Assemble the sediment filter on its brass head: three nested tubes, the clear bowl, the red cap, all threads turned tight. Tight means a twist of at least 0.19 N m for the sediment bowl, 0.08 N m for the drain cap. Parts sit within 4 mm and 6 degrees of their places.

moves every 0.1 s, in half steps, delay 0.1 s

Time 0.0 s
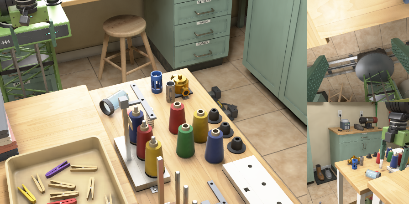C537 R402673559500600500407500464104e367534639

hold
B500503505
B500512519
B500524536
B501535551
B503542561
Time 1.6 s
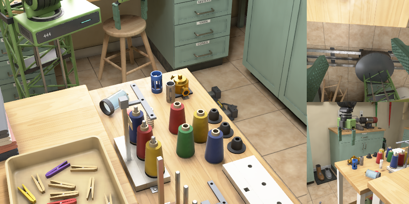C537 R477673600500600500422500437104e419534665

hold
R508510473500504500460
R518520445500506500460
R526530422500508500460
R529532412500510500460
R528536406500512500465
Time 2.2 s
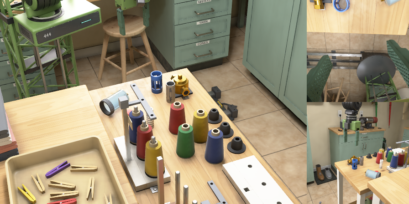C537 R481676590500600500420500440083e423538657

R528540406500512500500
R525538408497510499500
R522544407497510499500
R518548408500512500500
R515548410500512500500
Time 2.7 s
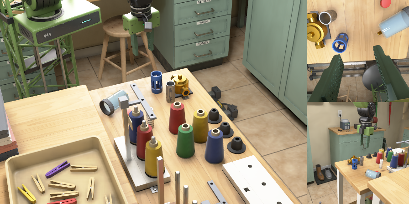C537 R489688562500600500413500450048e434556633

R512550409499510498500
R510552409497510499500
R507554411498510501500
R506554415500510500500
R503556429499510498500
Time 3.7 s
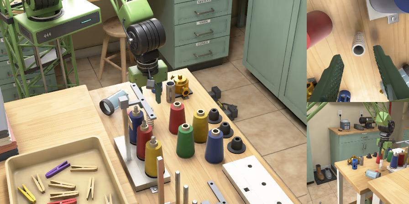C537 R492711529500600500407500464048e441581608

R500522500500500500489
R500540500
R500554500
R500556500
R500548500
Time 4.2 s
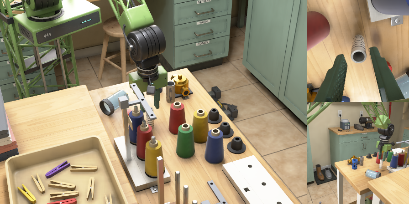C537 R492719529500600500407500464037e443586605

R500536500
R498516501
R500504500
hold
R500500500500500500483
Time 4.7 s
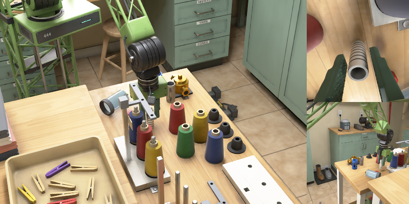C537 R492726529500600500407500464037e444588603

hold
hold
hold
hold
hold
R500500500500500500494
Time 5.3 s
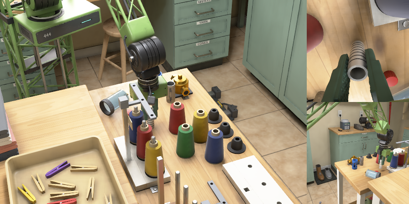C537 R492726529500600500407500464024e444588603

hold
hold
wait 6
R499468498
R501436502500496500500
R506412515500492500500
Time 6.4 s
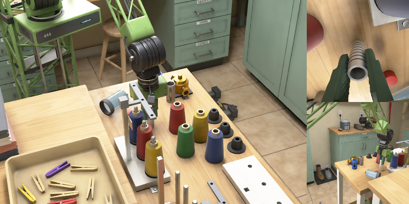C537 R492724528500600500407500464023e444587604

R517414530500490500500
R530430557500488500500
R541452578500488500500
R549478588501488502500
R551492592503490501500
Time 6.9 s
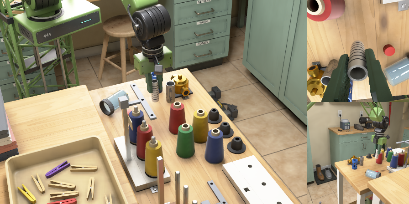C537 R498704540500600499411500455023e443573617

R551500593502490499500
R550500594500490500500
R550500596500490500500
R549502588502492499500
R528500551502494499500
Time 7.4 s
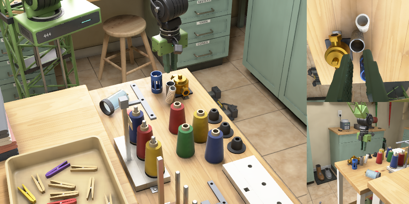C537 R513703568500600500416500446018e452566634

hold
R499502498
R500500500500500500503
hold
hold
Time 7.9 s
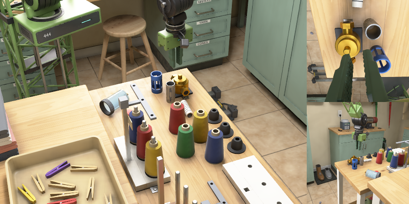C537 R515703572500600500417500444020e453565635

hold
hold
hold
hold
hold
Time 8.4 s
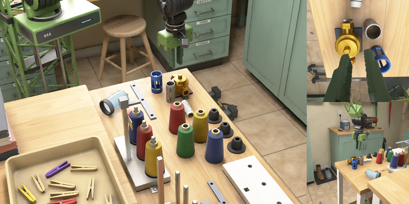C537 R515703572500600500417500444021e453565635

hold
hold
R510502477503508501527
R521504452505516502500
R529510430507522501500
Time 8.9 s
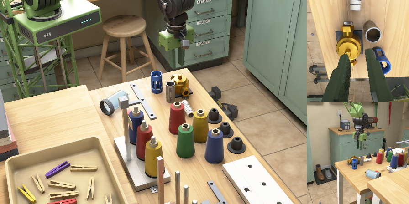C537 R516703569500600501415500448029e453567634

R530506421509526501500
R529512417512528502500
R523522425512528504500
R515536457511522506500
R503544486512516508500
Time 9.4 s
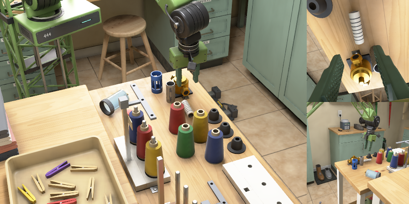C537 R524709549497599513404501471048e460587616

R500532500509508505500
hold
hold
hold
hold
